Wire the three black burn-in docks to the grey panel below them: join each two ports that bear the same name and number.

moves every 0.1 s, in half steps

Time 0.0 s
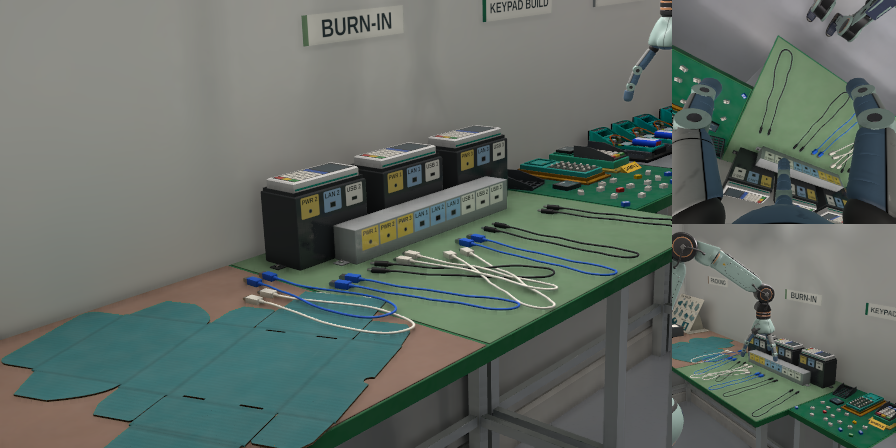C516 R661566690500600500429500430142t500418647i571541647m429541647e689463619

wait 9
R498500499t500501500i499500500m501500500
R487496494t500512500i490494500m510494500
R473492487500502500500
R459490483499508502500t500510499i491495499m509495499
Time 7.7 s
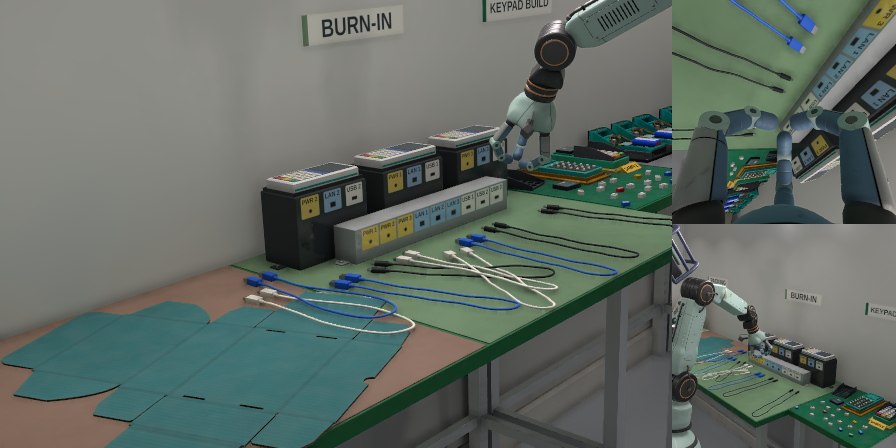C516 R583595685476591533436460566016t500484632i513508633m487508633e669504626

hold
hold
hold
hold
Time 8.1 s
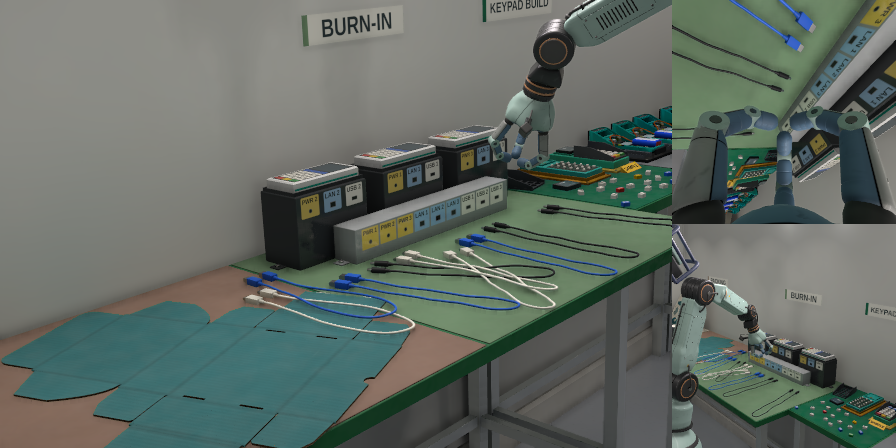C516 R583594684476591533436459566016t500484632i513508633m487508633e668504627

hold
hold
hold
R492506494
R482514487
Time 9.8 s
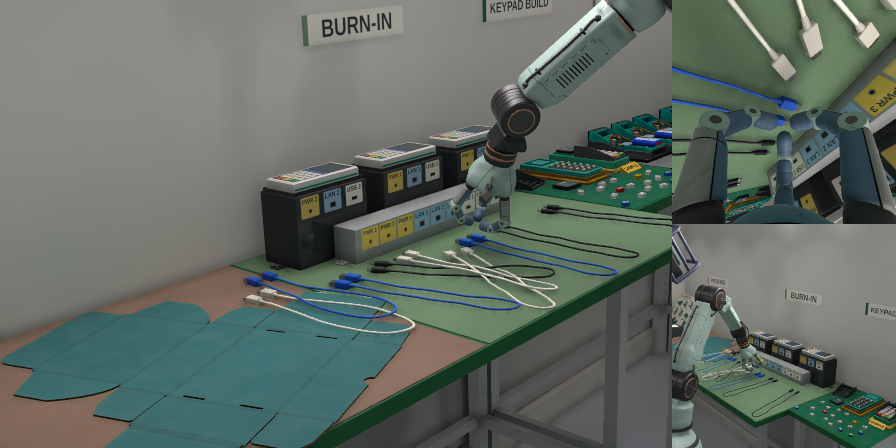C516 R562621670476591533436460565016t500484632i513508633m487508633e645514632

hold
hold
Rt500513506
Rt500520499
Rt500526487
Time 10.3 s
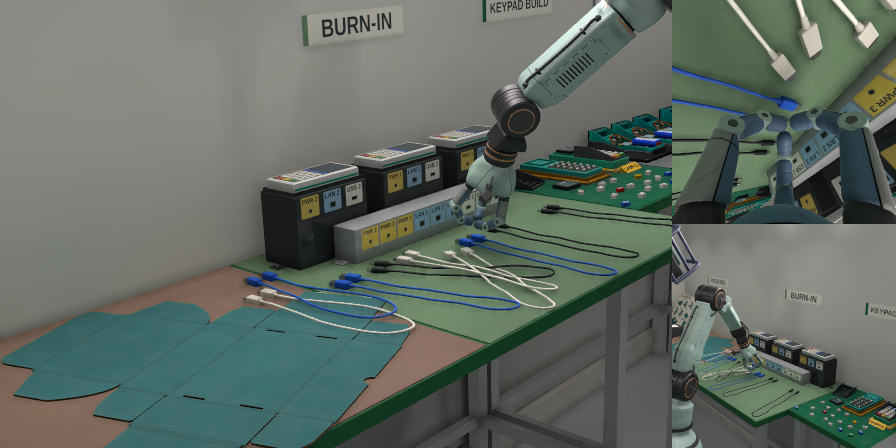C516 R561621670476591533436460565005t500499634i513508633m487508633e645514632

Rt500528475
Rt500524473
Rt500516480
hold
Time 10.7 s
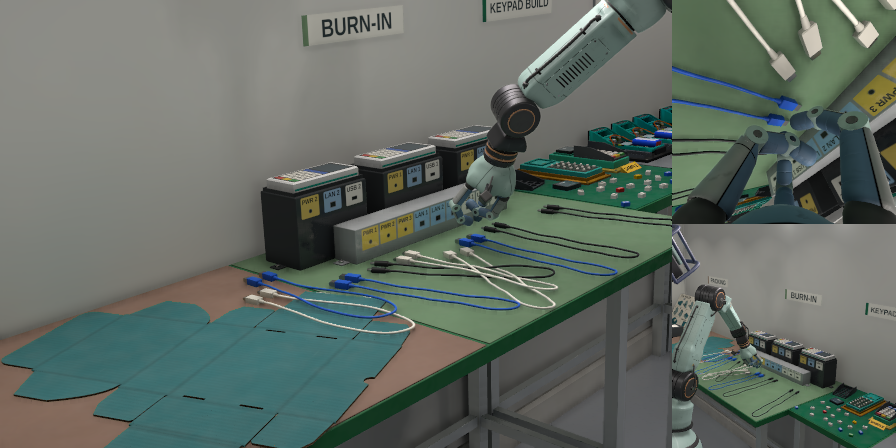C516 R561621670476591533436460565023t500527605i514508633m486508633e645514632

hold
hold
R501510498t500500498
R500520496
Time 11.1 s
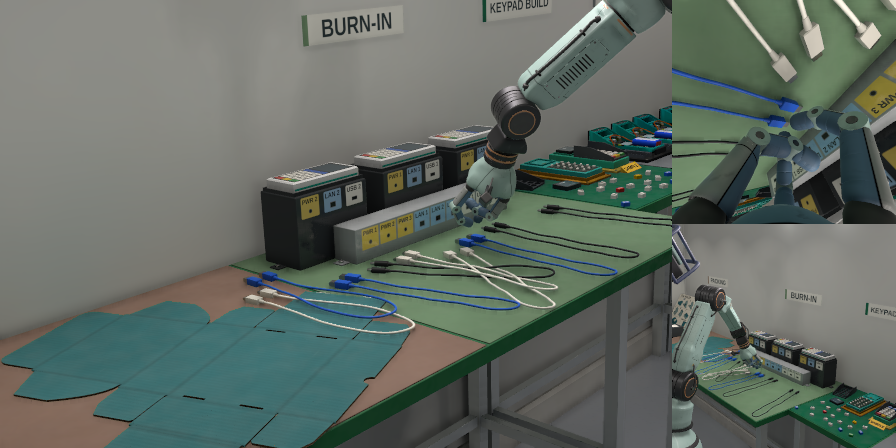C516 R562622670476591533436460565024t500528602i514508633m486508633e645514632

R501526494
R502526492
R501526494
R500524496t500499498
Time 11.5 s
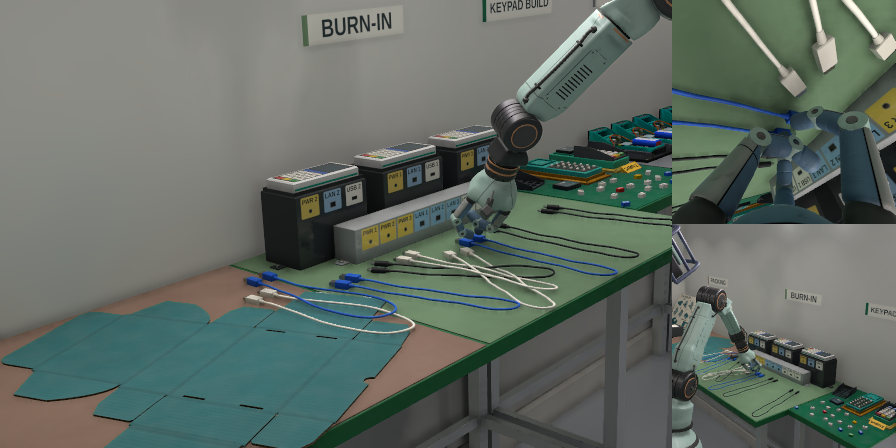C516 R562628668476591533436460565024t500528601i514508633m486508633e642516633

R498522499
R499518502t500499498
R498514504
R498510504
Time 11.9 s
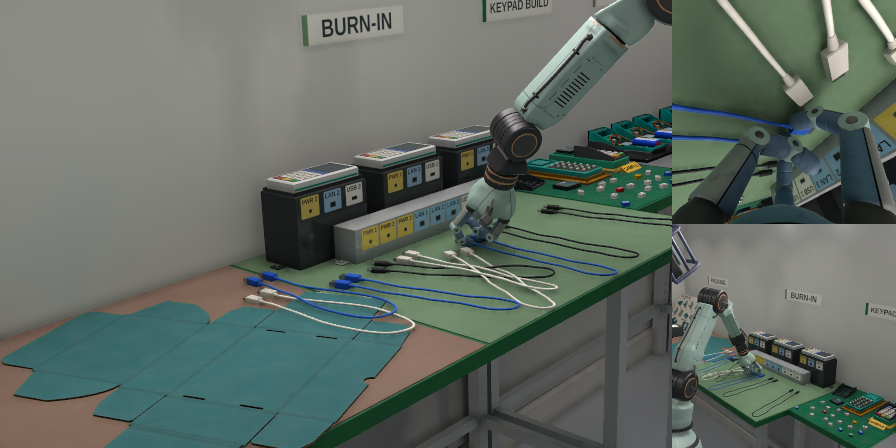C516 R561631669476591533436460565023t500527599i514508633m486508633e640517633

R498506504
Rt500501501
R499500502t500501502
Rt500501502
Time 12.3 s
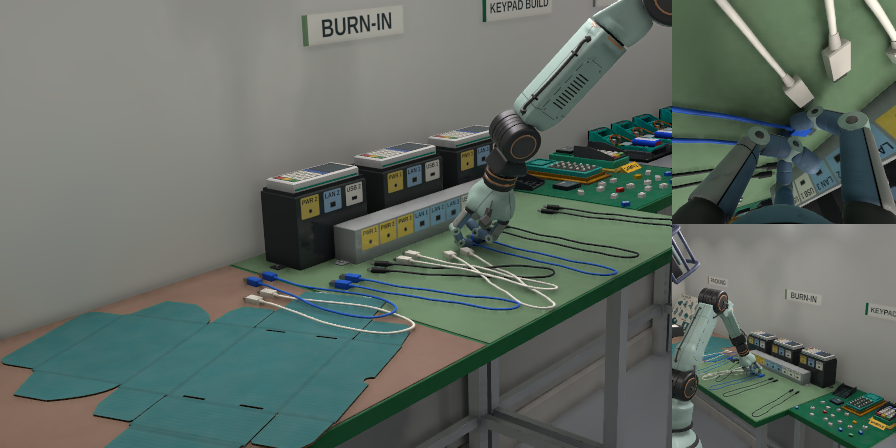C516 R561632669476591533436459565024t500528600i514508633m486508633e639518634

Rt500500501
Rt500499498
Rt500499498i496497501m504497501
Rt500499498i495496499m505496499
Ri492495494m508495494
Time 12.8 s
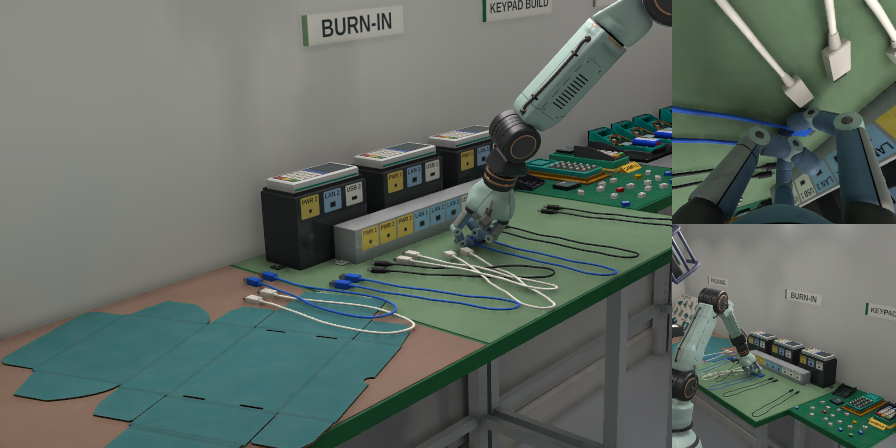C516 R561632669476591533436459565017t500527598i510506633m490506633e639518634

Ri492495493m508495493
Rt500500501i492496493m508496493
Rt500501501i491497493m509497493
Rt500501502i490499493m510499493
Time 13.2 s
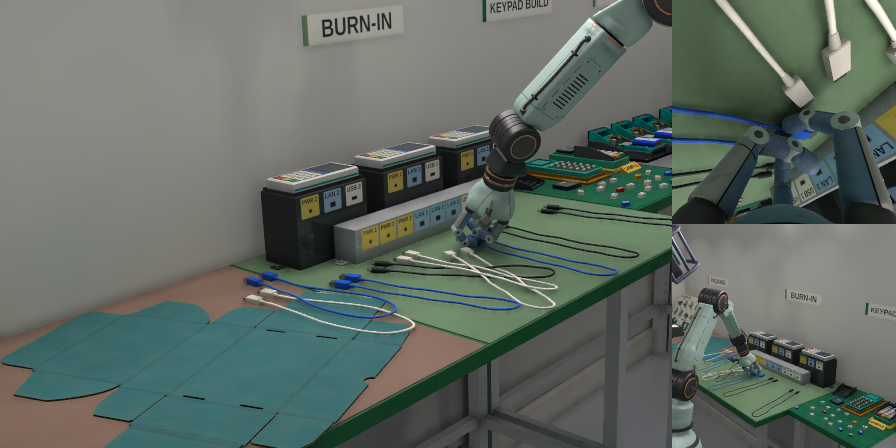C516 R561632669476591533436459565014t500527599i508502629m492502629e639518634

Rt500501502
Rt500500501i491500494m509500494
Rt500499498
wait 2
R500490500
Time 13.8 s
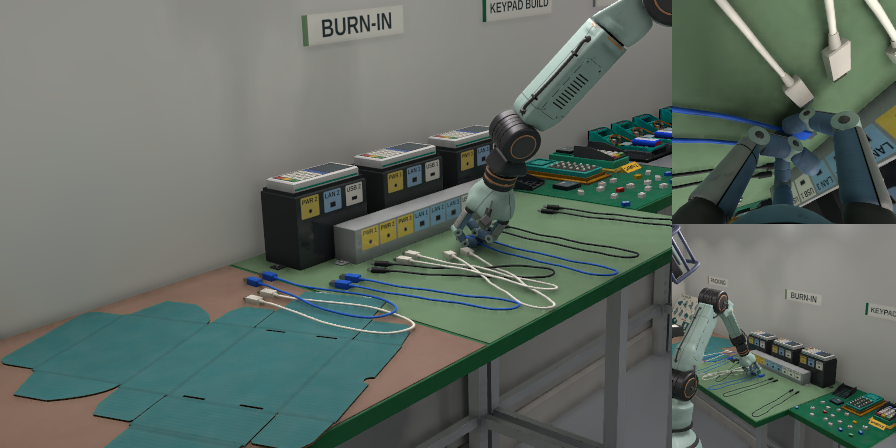C516 R561632669476591533436460565013t500527598i508502629m492502629e639518634

R498474499
R496452498501498498500
R490440498500498496500
R470454497500500491500
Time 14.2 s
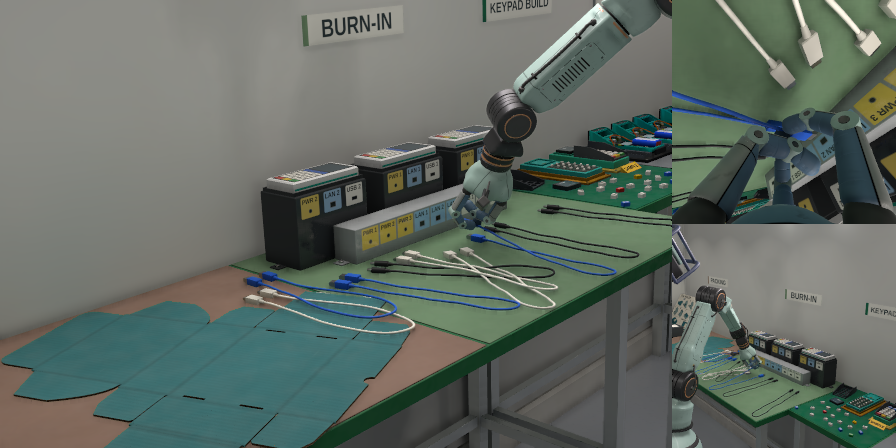C516 R559621669477592533434461564013t500527598i508502629m492502629e643515632

R453482497499500488500
R452512508498500490500
R464524516498500495500
R477522516
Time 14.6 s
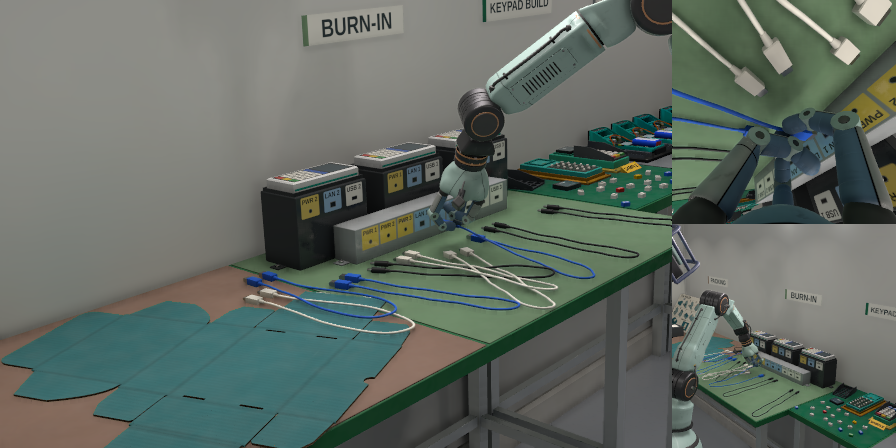C516 R551623671483593531432466565013t500527598i508502629m492502629e634521634

R488514512
R495508506
hold
hold
hold
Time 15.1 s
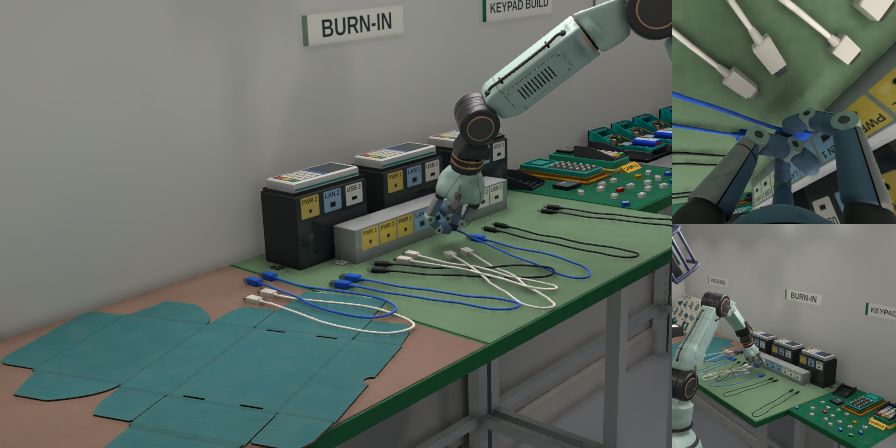C516 R549625672483593531432466565013t500527598i508502629m492502629e632523635

hold
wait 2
R495500506501500498500
R490502513
R488502516
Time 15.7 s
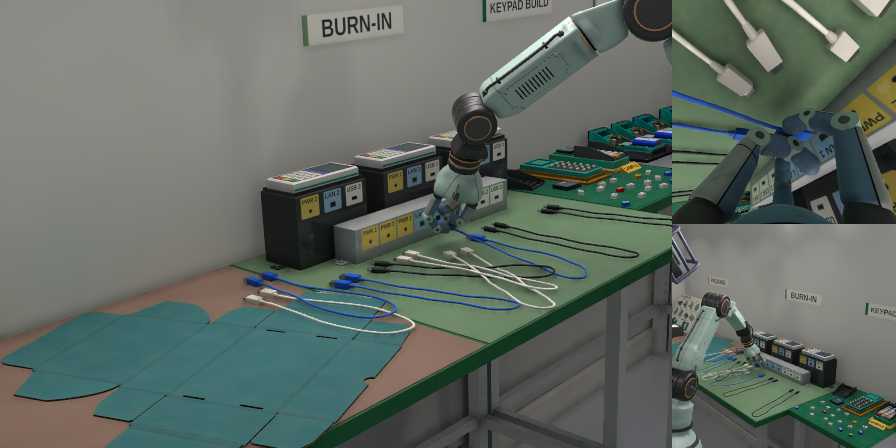C516 R548625673483593532432466565013t500527598i508502629m492502629e631524635

R488502516
R488502516
R486500516
R487500514
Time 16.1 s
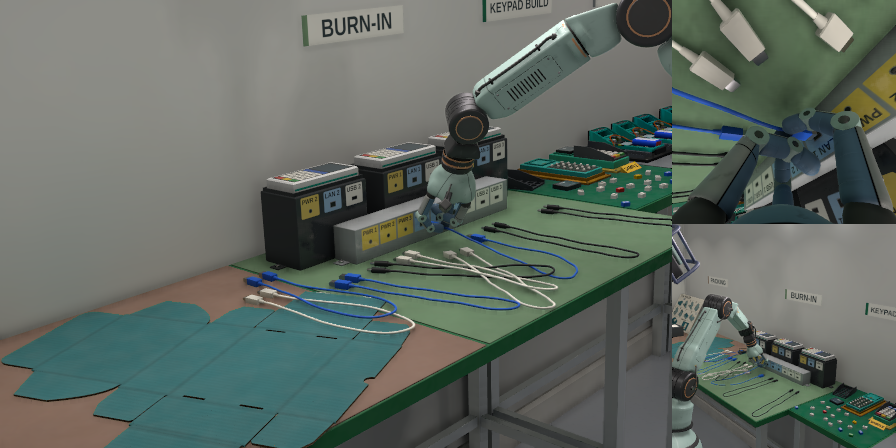C516 R545625677483593532432466565013t500527598i508502629m492502629e629526636

R490500511
R495500506
R496500503
hold
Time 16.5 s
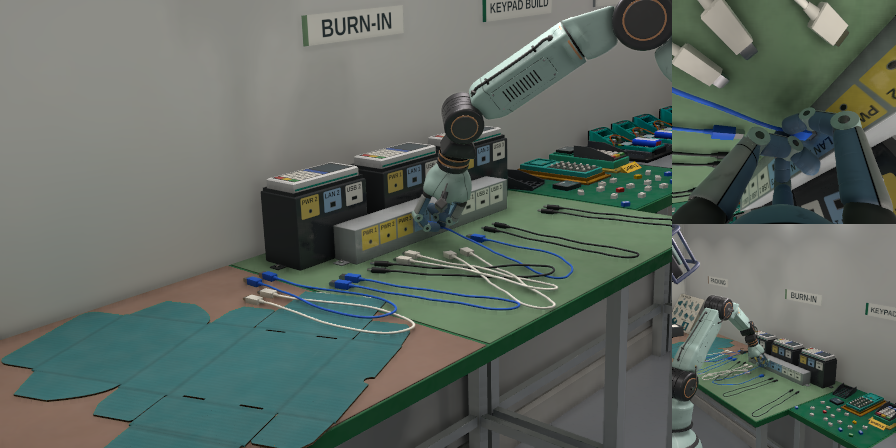C516 R544625678483593532432466565013t500527598i508502629m492502629e628527637

hold
hold
R493500506
R489500510
R488500512496500503500
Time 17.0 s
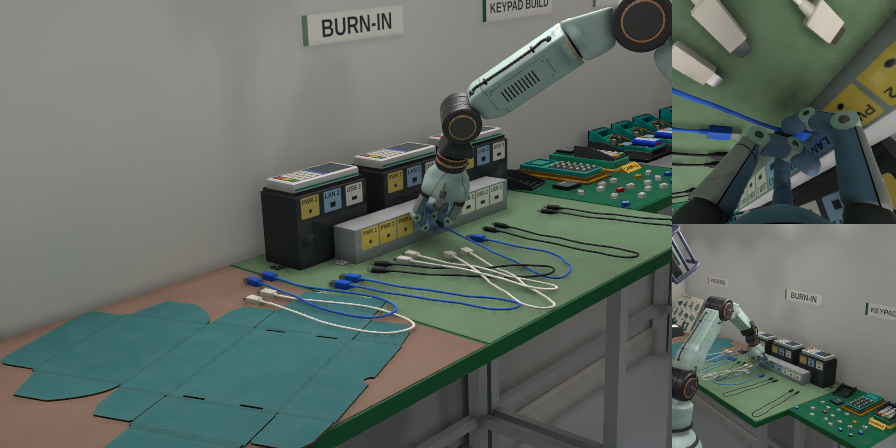C516 R543625679483593532432466565013t500527598i508501628m492501628e627528637

R488500512493498506500
R486500516493498506500
R485500517493500506500
R482502518492500507500t500501502
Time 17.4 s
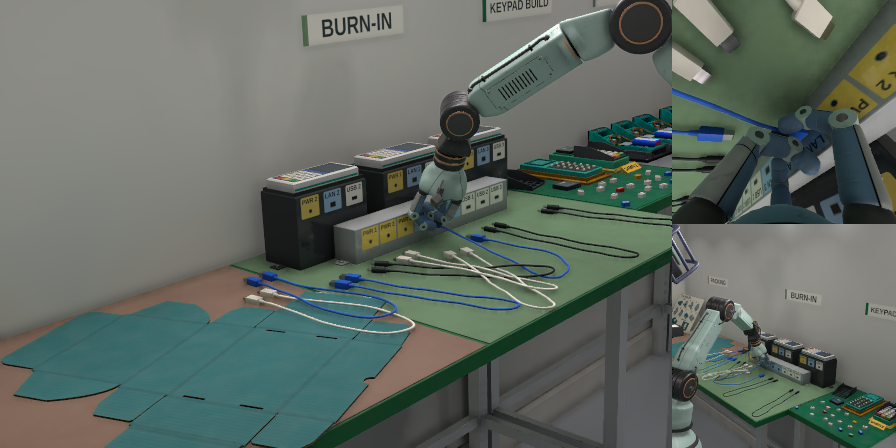C516 R541625681480594527433467566014t500527598i508497626m492497626e627529639

R483502516495500506500t500500499i491505497
R485500513496500505500m506504499
R488498512i495504499
Ri495505499
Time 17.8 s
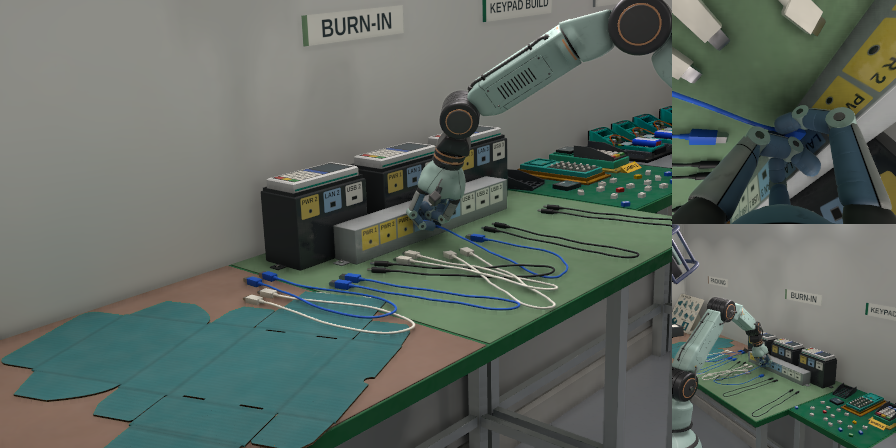C516 R540625681477594524434467567016t500527598i508494625m491494625e627529640

Rt500500501
hold
R496500505
R500498500
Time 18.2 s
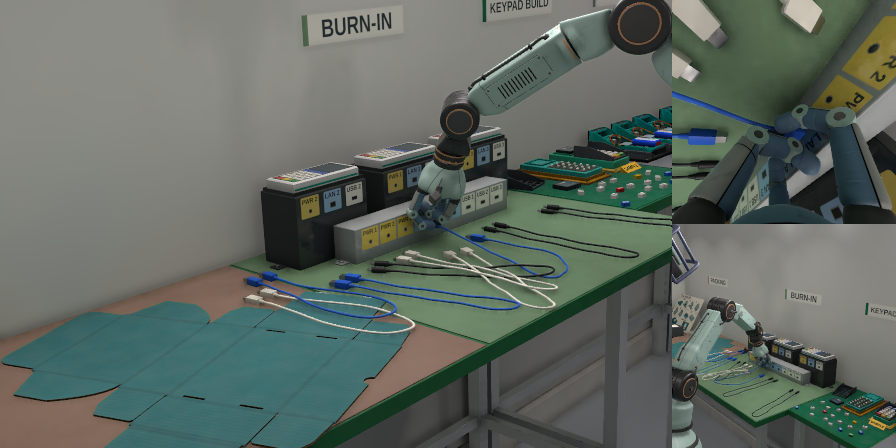C516 R540625682477594524434466567016t500527598i508494625m491494625e628529640

R503498495
R505498494
R506500492
R509500491t500500499m505502498
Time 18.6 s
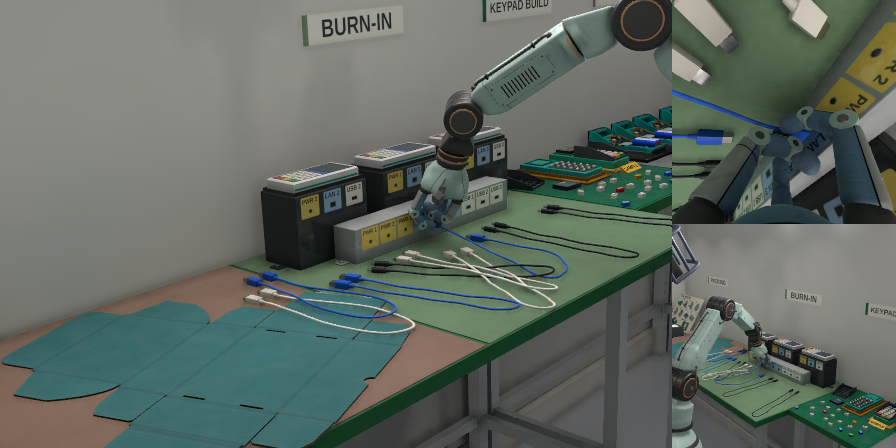C516 R542625680477594524434466567013t500527598i508500628m491500628e629527640

R506498492m505500497
Rm506498496
Ri495499496m506497495
Rt500500501i495500497
Rt500491515i503505504m498505504
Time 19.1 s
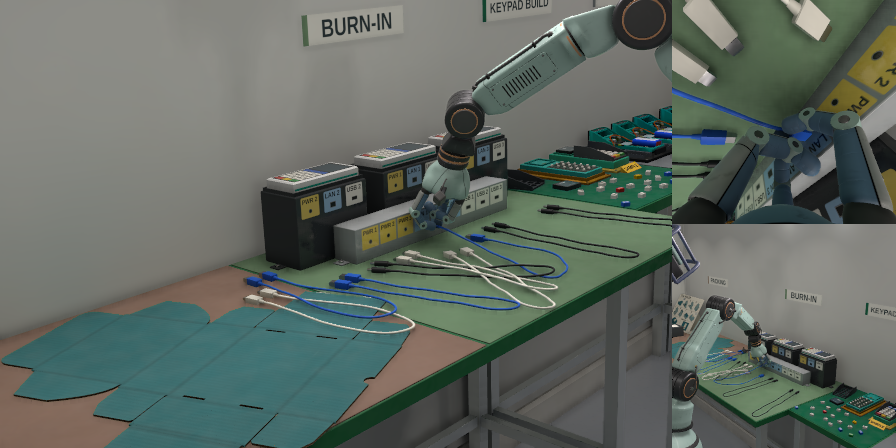C516 R542625680477594524434467567013t500527599i508502629m491501629e629527639

R504486495t500464532i507508505m493508505
R507472494t500460530i508508505m493509505
R516452494500498500500t500470518i505505502m494507503
R530440492500494500500t500486506i501501500m499501500
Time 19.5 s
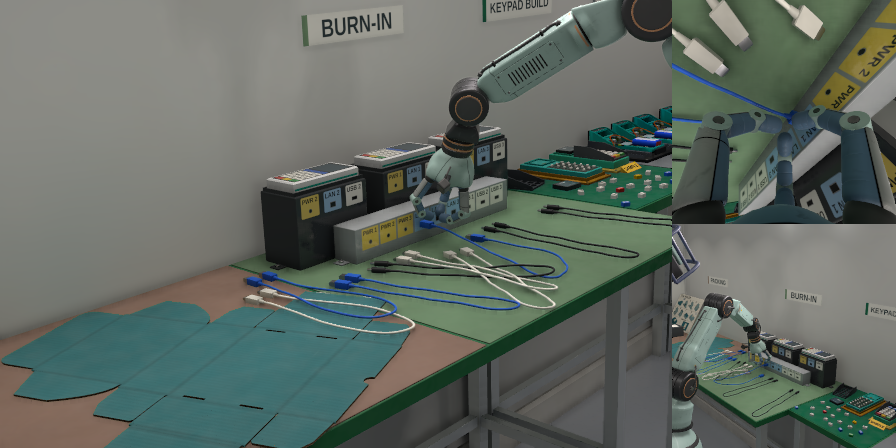C516 R545617678476594524433467566017t500487631i515510634m484510634e633524638

R559444497500492500500i499499499m501498499
R582464504500490500500
R589490509500488500500
R581514507501490498500i499499500
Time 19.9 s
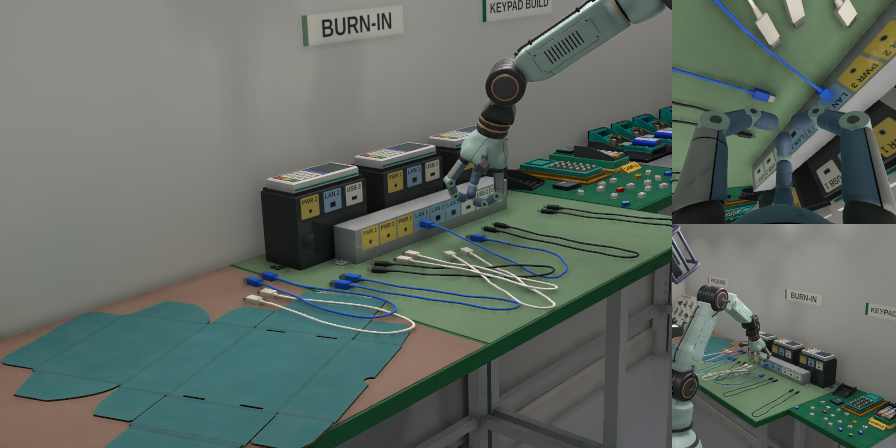C516 R562612679474594522428466561017t500484632i514509633m486508633e647514635

R555534506501492498500
R530542503
R511536501
R504524502500500500500
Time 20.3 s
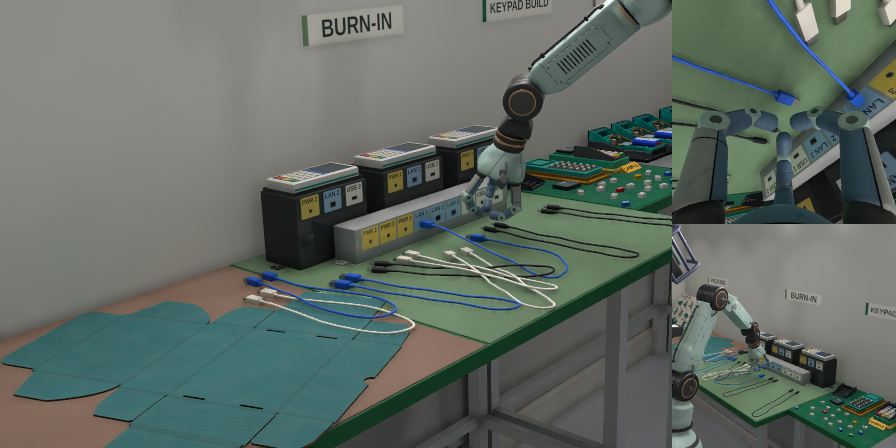C516 R568620679474594522426466558016t500484632i514508633m486508633e649513636

R502512501
R500504500
hold
hold
Rt500506504
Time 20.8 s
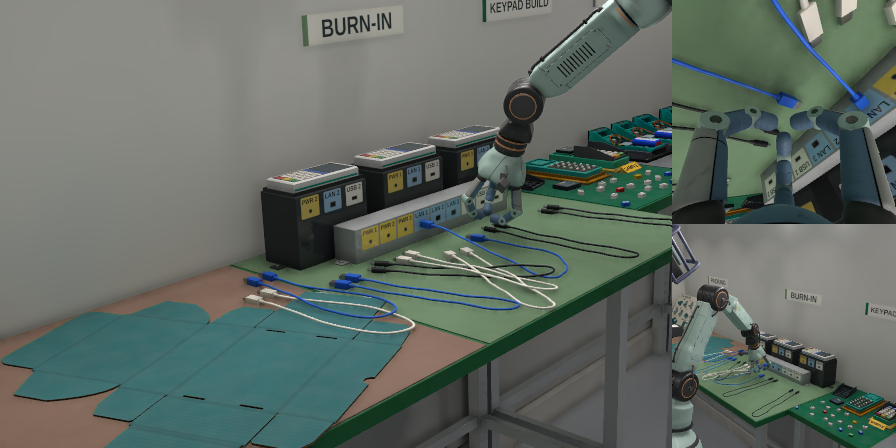C516 R568621679474594522426466558016t500484632i514508633m486508633e649513636

hold
Rt500512496
Rt500514493
Rt500513492
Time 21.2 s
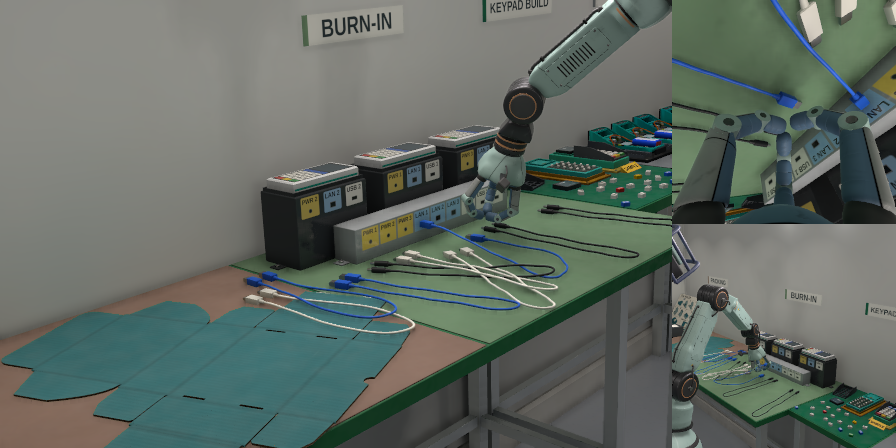C516 R568621679474594522426466558008t500497631i514508633m486508633e649513636

Rt500513491
Rt500512491
Rt500512490
Rt500511489
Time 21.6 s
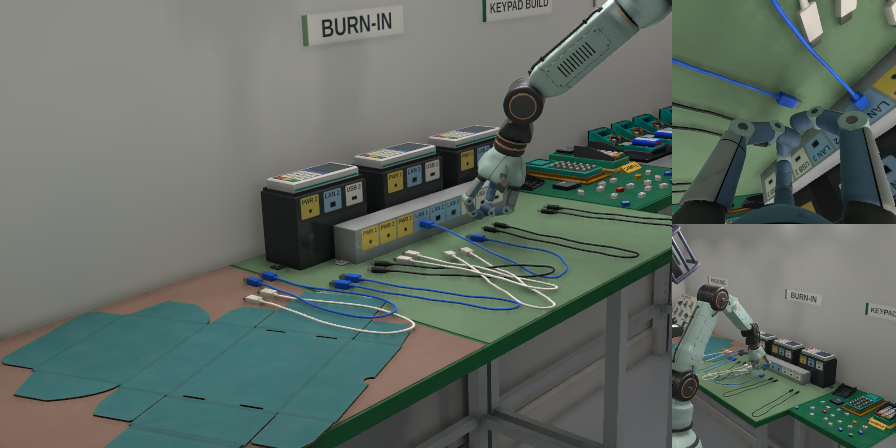C516 R568621679474594522426466558014t500513620i514508633m486508633e649513636

Rt500510489
Rt500509488
Rt500508488
Rt500506491
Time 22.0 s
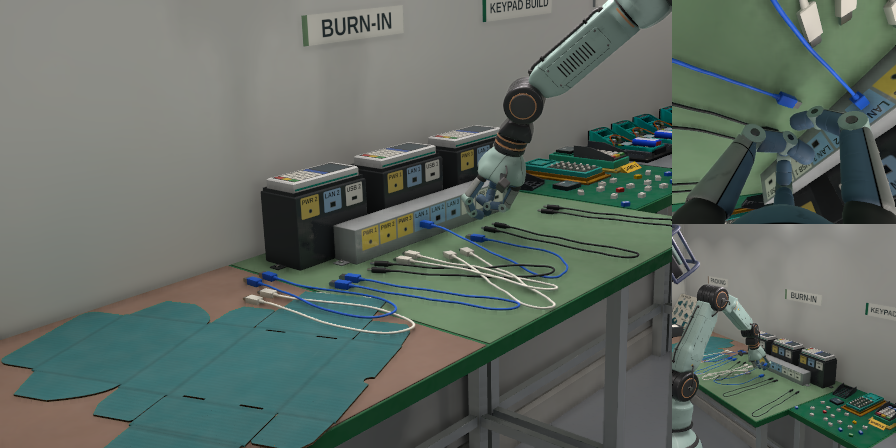C516 R568621679474594522426466558022t500525605i514508633m486508633e649513636

R501508494
R502518490
R502524486
R503526484
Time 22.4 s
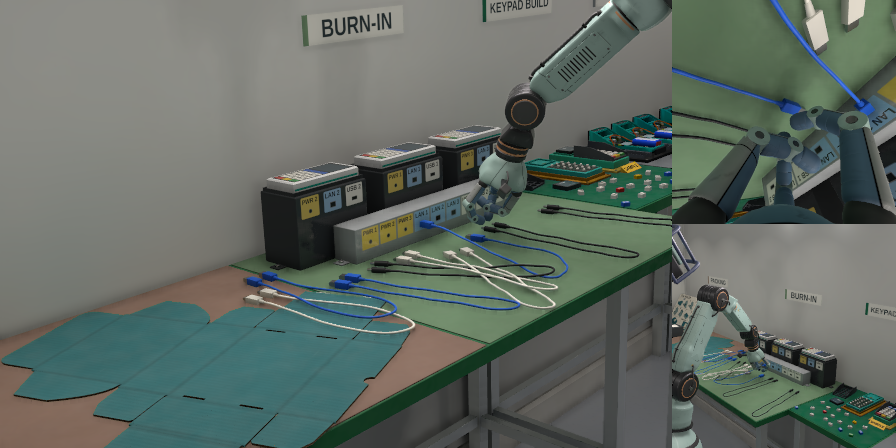C516 R568624678474594522426466559024t500528600i514508633m486508633e648513636

R504526486497498501500t500500501
R502522490
R501522494t500499498
R497520496t500499498
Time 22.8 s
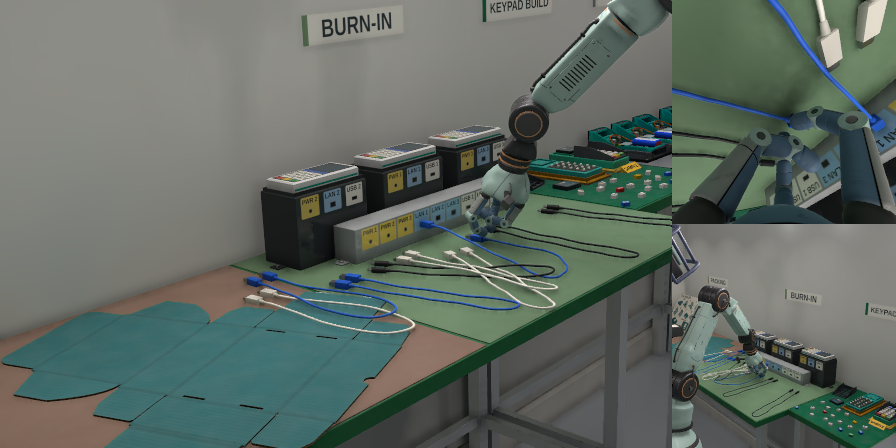C516 R569629675473594521426466558024t500528601i514508633m486508633e646515637

R497514501t500499498
R498510504
R498506504
R497504501
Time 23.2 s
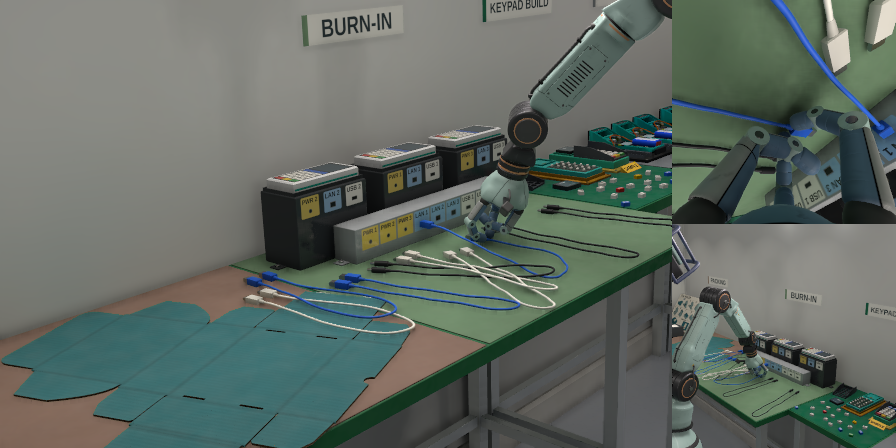C516 R568631676473594521426466558024t500527599i514508633m486508633e645516637

Rt500501501
Rt500501502
hold
hold
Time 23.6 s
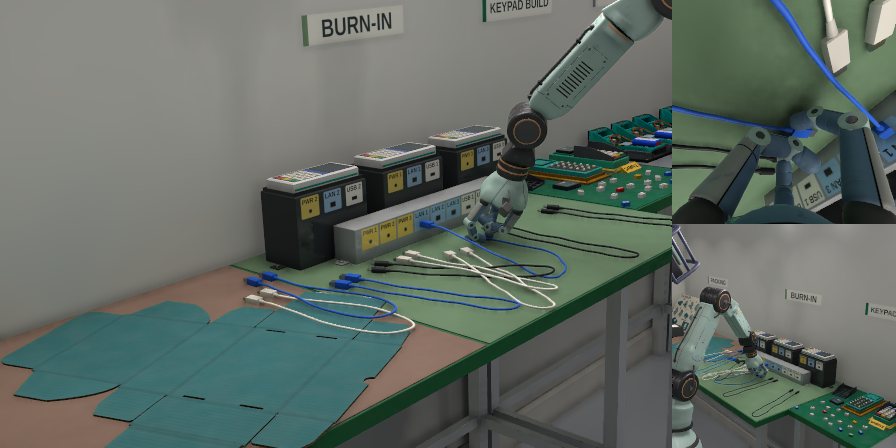C516 R568632676473594521426466558024t500528600i514508633m486508633e644516637

Rt500499498i495497501m505497501
hold
Ri492495494m508495494
Ri492495493m508495493
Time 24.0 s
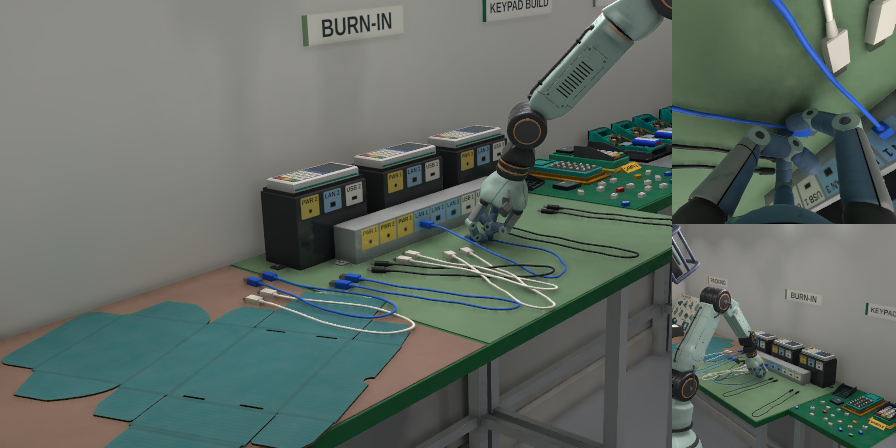C516 R568632676473594521426466558016t500527598i509505633m490505633e644516637

Ri492495493m508496493
Ri491497493m509497493
Rt500501501i491499493m510499493
Rt500501502
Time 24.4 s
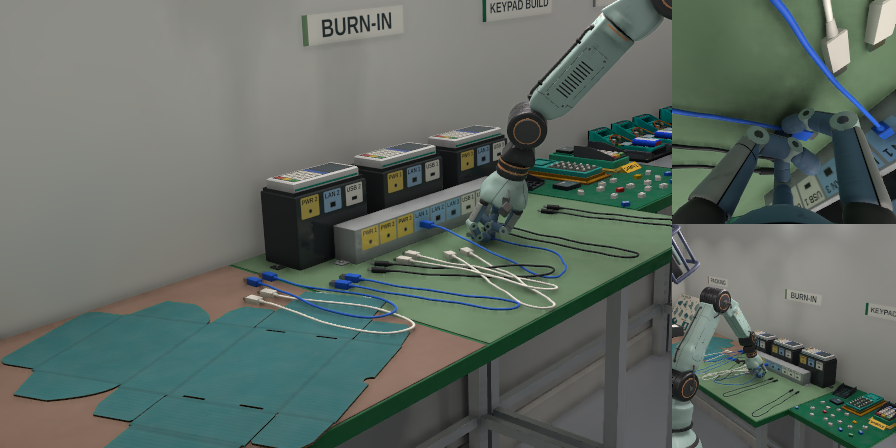C516 R568632676473594521426466558013t500527599i508502629m491502629e644516637

Rt500501502
hold
Rt500499498
hold
R500498500
R500488500
